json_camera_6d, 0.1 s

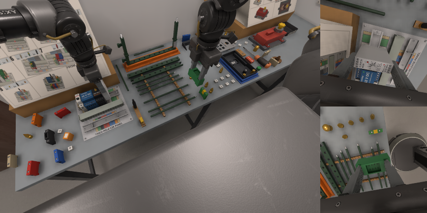R 147 -139 545, 1 48 88, 44 79 -43, 47. L -263 -103 609, 0 49 87, 45 78 -43, 74. Base. Camera 1389, 0 -48 -88
{"right": {"position": [0.147, -0.139, 0.545], "rotation": [0.900, -0.385, 0.205, 0.436, 0.788, -0.434], "gripper": 0.047}, "left": {"position": [-0.263, -0.103, 0.609], "rotation": [0.896, -0.387, 0.220, 0.445, 0.783, -0.434], "gripper": 0.074}, "base": [0.000, 0.000, 0.000]}

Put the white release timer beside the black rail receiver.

{"right": {"position": [0.148, -0.138, 0.545], "rotation": [0.900, -0.385, 0.205, 0.436, 0.788, -0.434], "gripper": 0.034}, "left": {"position": [-0.263, -0.100, 0.614], "rotation": [0.896, -0.387, 0.219, 0.445, 0.785, -0.432], "gripper": 0.061}, "base": [0.000, 0.000, 0.000]}
